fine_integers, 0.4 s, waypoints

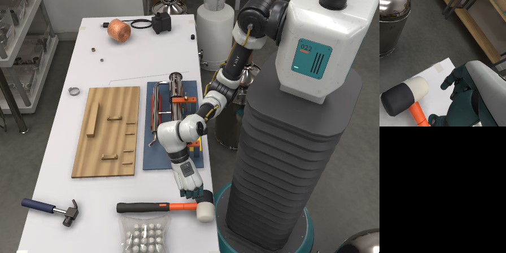R 369 -195 881, 0 0 -100, 51 86 -1, 30, tips 15 15 124, 16 78 125, 7 43 74, -10 41 66, -21 39 60. Base. Camera 875 84 1870, -57 -33 -76, -50 87 0
36909,-19512,88051,-8310,-30288,80,3025,1490,1514,12450,1555,7752,12549,661,4326,7410,-988,4063,6599,-2107,3916,5986,0,0,0

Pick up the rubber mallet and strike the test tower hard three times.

40018,-25134,86083,-11166,-29349,36,2170,1497,1987,12450,1531,7426,12549,561,4327,7410,-988,3963,6599,-2162,3906,5923,6,0,3
